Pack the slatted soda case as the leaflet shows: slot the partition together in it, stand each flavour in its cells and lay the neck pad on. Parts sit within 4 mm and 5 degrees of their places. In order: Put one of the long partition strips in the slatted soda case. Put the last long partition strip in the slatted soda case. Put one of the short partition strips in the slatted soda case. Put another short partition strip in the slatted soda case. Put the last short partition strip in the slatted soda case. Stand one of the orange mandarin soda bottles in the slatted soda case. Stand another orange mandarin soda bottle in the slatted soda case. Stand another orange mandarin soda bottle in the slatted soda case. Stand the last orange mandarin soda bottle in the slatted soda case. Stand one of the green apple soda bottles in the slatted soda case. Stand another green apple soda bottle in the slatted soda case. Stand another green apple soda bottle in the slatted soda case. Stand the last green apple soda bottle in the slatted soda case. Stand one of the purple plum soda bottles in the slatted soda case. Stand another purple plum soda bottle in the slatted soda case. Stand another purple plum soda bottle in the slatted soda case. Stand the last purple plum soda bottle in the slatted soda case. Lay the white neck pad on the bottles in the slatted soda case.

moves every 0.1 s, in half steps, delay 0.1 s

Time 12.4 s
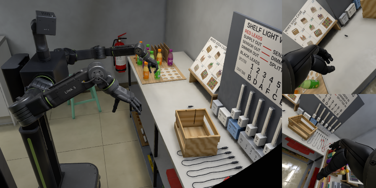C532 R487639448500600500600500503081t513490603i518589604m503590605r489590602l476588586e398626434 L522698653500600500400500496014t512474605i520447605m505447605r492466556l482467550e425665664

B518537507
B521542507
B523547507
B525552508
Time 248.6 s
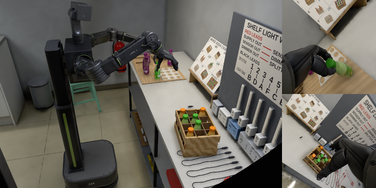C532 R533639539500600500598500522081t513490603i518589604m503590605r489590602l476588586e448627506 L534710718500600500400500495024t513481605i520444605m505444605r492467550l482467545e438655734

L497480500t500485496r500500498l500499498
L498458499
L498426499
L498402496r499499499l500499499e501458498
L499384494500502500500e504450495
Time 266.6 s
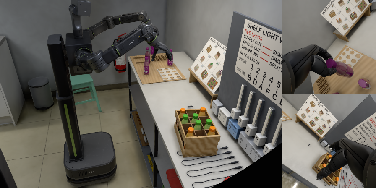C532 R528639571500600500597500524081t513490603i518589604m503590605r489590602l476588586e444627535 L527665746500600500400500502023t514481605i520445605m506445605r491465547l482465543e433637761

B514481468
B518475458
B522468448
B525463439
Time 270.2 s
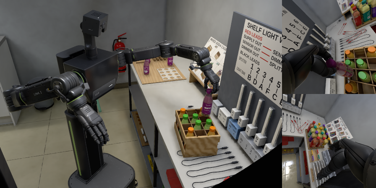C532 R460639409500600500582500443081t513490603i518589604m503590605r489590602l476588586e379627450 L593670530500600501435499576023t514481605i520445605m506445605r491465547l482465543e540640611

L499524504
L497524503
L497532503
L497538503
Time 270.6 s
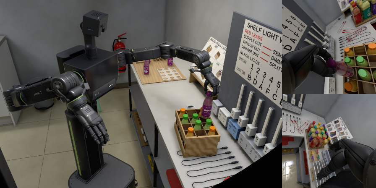C532 R460639409500600500582500443081t513490603i518589604m503590605r489590602l476588586e379627450 L593674531500600501435499576023t514481605i520445605m506445605r491465547l482465543e540642612

L497540503
L497532503
L497520503
hold
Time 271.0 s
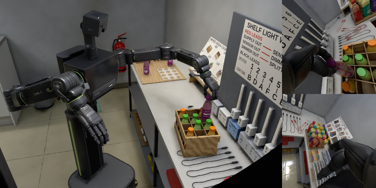C532 R460639409500600500582500443081t513490603i518589604m503590605r489590602l476588586e379627450 L593681531500600501435499576023t514481605i520445605m506445605r491465547l482465543e540645613

hold
hold
hold
L499524502
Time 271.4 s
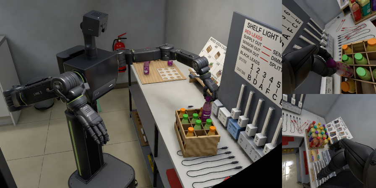C532 R460639409500600500582500443081t513490603i518589604m503590605r489590602l476588586e379627450 L593682531500600501435499576023t514481605i520445605m506445605r491465547l482465543e540645613

L497554500e501520498
L497586500e503530497
L497600500e503536497
L499602502
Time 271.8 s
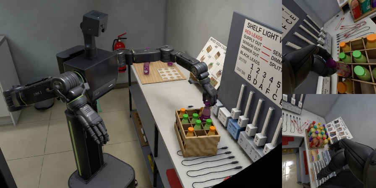C532 R460639409500600500582500443081t513490603i518589604m503590605r489590602l476588586e379627450 L593694531500600501435499576023t514481605i520445605m506445605r491465547l482465543e540649613

L496594502t500485496i498508498m499506498r500499500
L496578502
L496558502
L497532503
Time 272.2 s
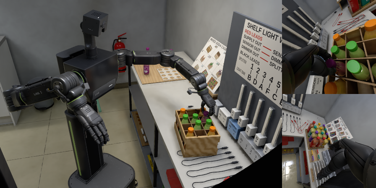C532 R460639409500600500582500443081t513490603i518589604m503590605r489590602l476588586e379627450 L593709530500600501435499576023t513481604i520445606m505445606r491464547l482465543e540656612

hold
L497502503
L499502502
hold
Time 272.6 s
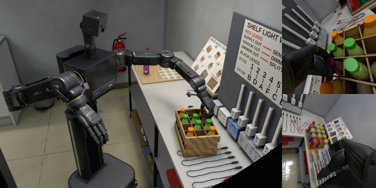C532 R460639409500600500582500443081t513490603i518589604m503590605r489590602l476588586e379627450 L593711530500600501435499576023t513481604i520445606m505445605r491464547l482465543e540657612

Lt500489497i499506498m500505498
Lt500496499i500502499m500502499
Lt500501500i500499500m500499500
L499498502i500498500m500498500
L499492504t500501500i500497500m500497500
L498470512500494500500t500502500i500497500m500497500
L496446525500486500500t500505500i500493500m500493500r500501501l500500501
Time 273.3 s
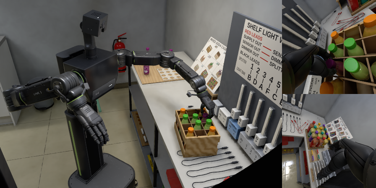C532 R460639409500600500582500443081t513490603i518589604m503590605r489590602l476588586e379627450 L593710531500600501435499576028t513483604i520443605m505443605r491464547l482465543e540656613

L491438547498474499500t500511500i500488500m500488500r500501504l501502502
L489448565498466499500t500509500i500488500m500489500r500501503l500502505e493470556
L489468568497466500500t500505500i500492500r500501506l500501503
L492484558499470502500i500497500r500501504l500500502
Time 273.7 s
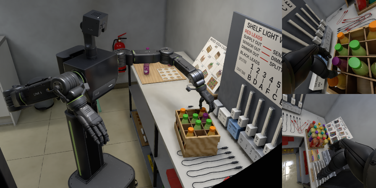C532 R460639409500600500582500443081t513490603i518589604m503590605r489590602l476588586e378627450 L592701538500600500424500565049t513492605i520431605m505431605r491465550l482467546e539651622

L496494537499480502500r500501504l501500501
Lr500500502l501500501
Ll500500501
Lr500500501l500500501
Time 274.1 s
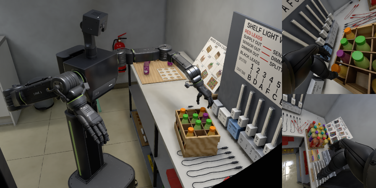C532 R460639409500600500582500443081t513490603i518589604m503590605r489590602l476588586e379627450 L591700544500600500417500556050t513493604i520429605m505430605r492466555l482467548e538651625

Ll500500501
Ll500500501
Ll500500501 B498503504
B494509510
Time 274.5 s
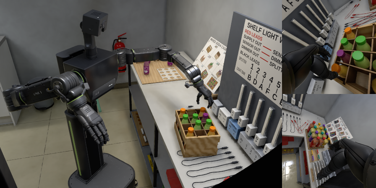C532 R461639410500600500582500443081t513490603i518589604m503590605r489590602l476588586e379627450 L591700545500600500417500556050t513493604i520429605m505430605r492466556l482467549e538651626

L499498504500500500500l501500501 B489517517
B484524524
B480530531
B475535537
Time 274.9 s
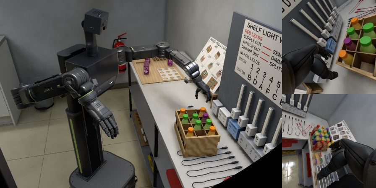C532 R471639424500600500586500449081t513490603i518589604m503590605r489590602l476588586e387627459 L593700567500600500414500550050t513493604i520429605m505430605r492466556l482467550e534651645

B471540543
B468545549
B465550553
B462553557
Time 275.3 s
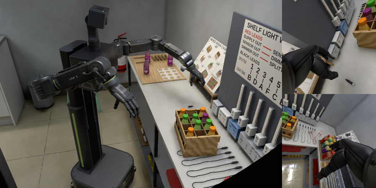C532 R490639454500600501592500461081t513490603i518589604m503590605r489590602l476588586e402627478 L590700613500600500408500538050t513493604i520429605m505430605r492466556l482467550e522651683

L498500506 B459556560
B458558563
B457559564
B456559565
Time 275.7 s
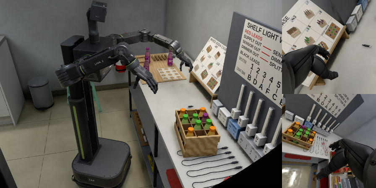C532 R508639500500600500598500478081t513490603i518589604m503590605r489590602l476588586e417627506 L578700674500600500402500521050t513493604i520429605m505430605r492466556l482467550e498651729

B456559564
B457558563
B459557561
B461554559
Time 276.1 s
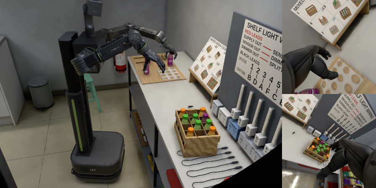C532 R517639547500600500600500497081t513490603i518589604m503590605r489590602l476588586e427627536 L554700731500600500400500502050t513493604i520429605m505430605r492466556l482467550e466651771

B463551555
B466547551
B470543545
B474537540
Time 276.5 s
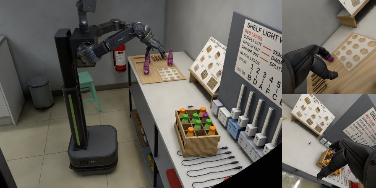C532 R518638587500600500599500512081t513490603i518589604m503590605r489590602l476588586e431627563 L527700775500600499401500487050t513493604i520429605m505430605r492466556l482467550e434651800

B478532534
B482526527
B487519520
B492512513
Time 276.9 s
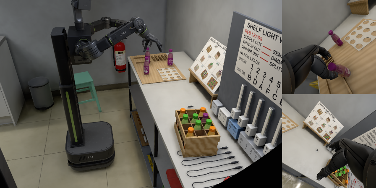C532 R516638609500600500598500520081t513490603i518589604m503590605r489590602l476588586e431627577 L510700797500600499402500479050t513493604i520429605m505430605r492466556l482467550e415651814

hold
hold
hold
hold
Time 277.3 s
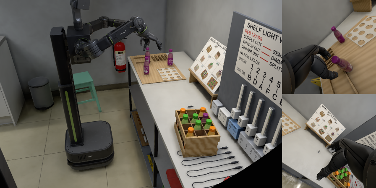C532 R517639611500600500598500521081t513490603i518589604m503590605r489590602l476588586e431627579 L508700798500600500402500478050t513493604i520429605m505430605r492466556l482467550e413651815

hold
hold
hold
hold
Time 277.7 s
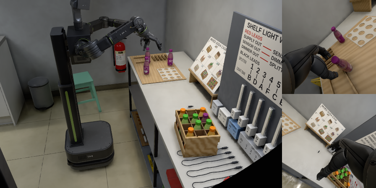C532 R516639611500600500598500521081t513490603i518589604m503590605r489590602l476588586e431627579 L508700799500600500402500478050t513493604i520429605m505430605r492466556l482467550e412651815

hold
hold
hold
hold
L517508501t500499500
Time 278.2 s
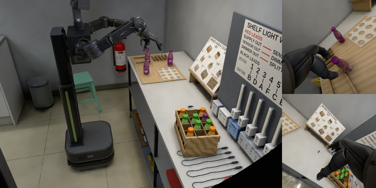C532 R517639611500600500598500521081t513490603i518589604m503590605r489590602l476588586e431627579 L508700798500600500402500478050t513493604i520429605m505430605r492466556l482467550e412651815

L536518500t500494500i500502500m500502500r500500499
L541534500t500498500r500499500
L533542501t500497500r500500499
L517546501501500498500t500493499i500504499m500504499r500500499l500500499
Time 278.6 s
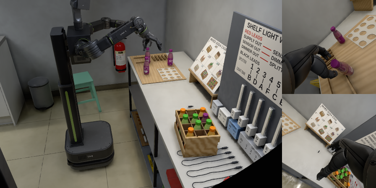C532 R517639611500600500598500521081t513490603i518589604m503590605r489590602l476588586e431627579 L514705799499600500402499478046t513489605i520431605m505431605r492466555l482467550e418653812

L504542501t500498500i500501500m500501500r500501500l500501500
L497528500t500493500i500504500m500504500r500500499l500500499
Lt499503500i500500501m500499500r500500501l500500501
L497504500
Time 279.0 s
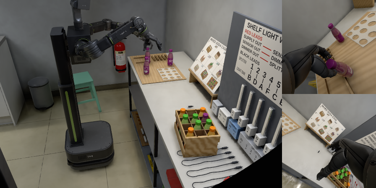C532 R517639611500600500598500521081t513490603i518589604m503590605r489590602l476588586e431627579 L515710799500600500402500478037t513484604i520434605m505434605r492467555l482467549e419656811

Li500499500
Lt500502500
Lt500497500i500503499m500502500
Lt500495501i500505500m500504501
Lt500495500i500505500
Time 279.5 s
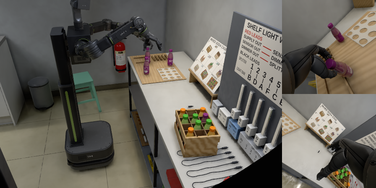C532 R517639611500600500598500521081t513490603i518589604m503590605r489590602l476588586e431627579 L515711799500600500402500478038t513486604i520436605m505434605r492466556l482467550e419656811

Lt500496500i500505500m500505500
Lt500495500i500505500m500505500
Li500505500m500506500
Lt500499500i500505500m500505500
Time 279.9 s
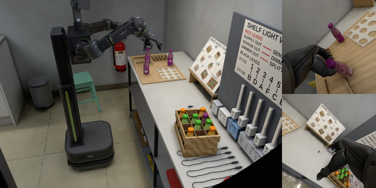C532 R517639611500600500598500521081t513490603i518589604m503590605r489590602l476588586e431627579 L515711799500600500402500478028t513481605i520442605m505440605r492466556l482467550e419656811

Lt500502500i500505500m500505500
Li500500499m500506500
Li500499500
Lt500497500i500502500m500501500
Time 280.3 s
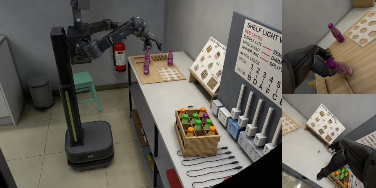C532 R517639611500600500598500521081t513490603i518589604m503590605r489590602l476588586e431627579 L515711799500600500402500478027t512484605i520443605m505445606r492466556l482467550e419656811

Lt501490498i500505499m500502498r500500499l500500499
Lt501485497i499508498m500504497r500500497l500500498
Lt501484496i499507498m500507497l501500498
Lt500490498i499505499m500505498l501500498
Lr500500498l501499498
Lr500500498
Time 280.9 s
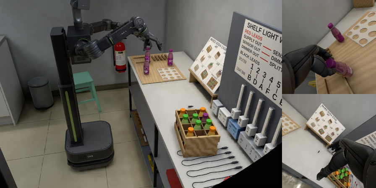C532 R517639611500600500598500521081t513490603i518589604m503590605r489590602l476588586e431627579 L515711799500600500402500478024t513481604i520445605m505444605r492466552l483467547e419656811

Lr500500498l500500498
hold
Lr500500498l500500498
L497494500
L497480500
L497460500r500499498l500499498
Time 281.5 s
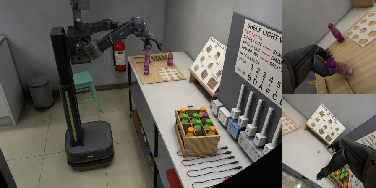C532 R517639611500600500598500521081t513490603i518589604m503590605r489590602l476588586e431627579 L515710799500600500402500478024t513481604i520445605m505444605r492467550l482466545e419655811

L500430500
Re503496503 L498404499t501489498i499507498m500506498e503460500
L500388497t501487497m500507498r500499499l500499499e505452497
L500382497t501486497i499508498
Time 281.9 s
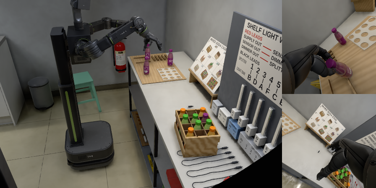C532 R517639611500600500598500521081t513490603i518589604m503590605r489590602l476588586e431627579 L515696799500600500402500478024t513482604i520445605m505445605r492466548l482465543e418650812

L501382498i499507498
L504382498r499499499
L510388498
L512398494
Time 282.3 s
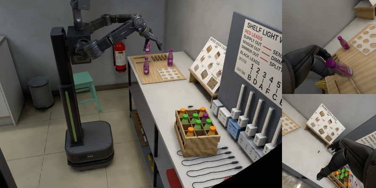C532 R517639611500600500598500521081t513490603i518589604m503590605r489590602l476588586e431627579 L516677798500600500402500478024t513481605i520445605m505445605r491464547l482465543e420643810

L515418494
L513440493
L508464496
L501482498500500500500
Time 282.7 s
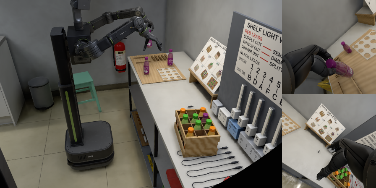C532 R517639611500600500598500521081t513490603i518589604m503590605r489590602l476588586e431627579 L519665797500600500402500478024t513481605i520445605m505445606r491464547l482465543e424638807

hold
hold
hold
hold
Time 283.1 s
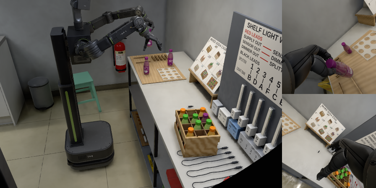C532 R517639611500600500598500521081t513490603i518589604m503590605r489590602l476588586e431627579 L519665797500600500402500478024t513482605i520445605m505445606r491464547l482465543e424638807

B502498495
B505495487
B509492478
B512489469
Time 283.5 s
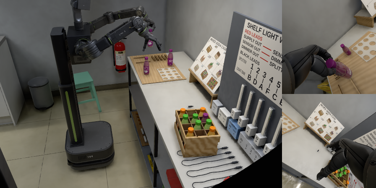C532 R516638605500600500598500518081t513490603i518589604m503590605r489590602l476588586e430627576 L524665792500600500402500482024t513481605i520445605m505445605r491464547l482465543e430638803

B516485460
B519482451
B522479444
B524476437
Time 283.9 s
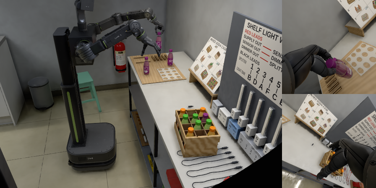C532 R512639581500600500600500504081t513490603i518589604m503590605r489590602l476588586e422627563 L546665764500600500400500495024t513481605i520445605m505445605r491464547l482465543e453638789

B526474431
B528472425
B529470421
B530469418
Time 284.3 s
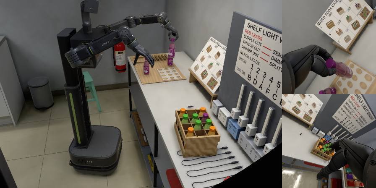C532 R498639544500600500598500483081t513490603i518589604m503590605r489590602l476588586e407627546 L571665716500600500401500517024t513481605i520445605m505445605r491464547l482465543e485638760

B531468417
B532467416
B532467415
B531468416
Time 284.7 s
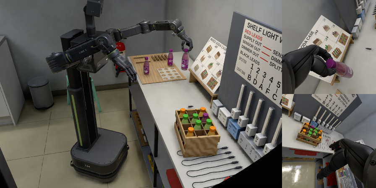C532 R474639506500600500591500459081t513490603i518589604m503590605r489590602l476588586e385627530 L586665655500600500408500540024t513481605i520445605m505445605r491464547l482465543e513638719

B530469419
B529471422
B528472426
B526474432
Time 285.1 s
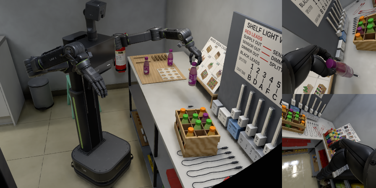C532 R442639477500600500580500439081t513490603i518589604m503590605r489590602l476588586e362627521 L585665597500600500420500560024t513482605i520445605m505445606r491464547l482465543e530638675

B523477439
B521480445
B518483453
B515486461
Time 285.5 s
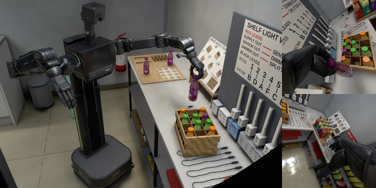C532 R417639461500600500569500427081t513490603i518589604m503590605r489590602l476588586e345627518 L577665556500600500431500572024t513482605i520445605m505445606r491464547l482465543e536638643

B511489470
B508492479
B505496489
hold
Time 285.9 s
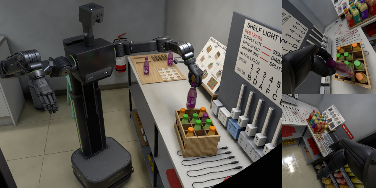C532 R405639456500600500564500423081t513490603i518589604m503590605r489590602l476588586e338627517 L572665540500600500436500577024t513482605i520445605m505445606r491464547l482465543e536638629

hold
hold
hold
hold
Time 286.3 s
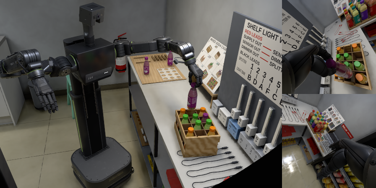C532 R406639457500600500564500423081t513490603i518589604m503590605r489590602l476588586e338627517 L573665540500600500436500577024t513482605i520445605m505445606r491464547l482465543e536638629

hold
hold
hold
hold
